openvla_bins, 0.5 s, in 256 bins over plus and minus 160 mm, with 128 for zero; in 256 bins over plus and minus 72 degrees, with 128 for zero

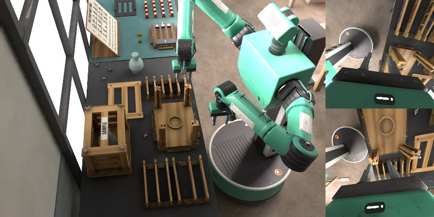R 105 -146 1701, 2 63 77, -99 9 -5, 45. L 261 61 1534, 2 63 78, -100 9 -5, 46. Base. Camera 1472, -2 -63 -77

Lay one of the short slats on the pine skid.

147 90 209 121 129 127 70 62 192 130 128 128 128 67 128 128 128
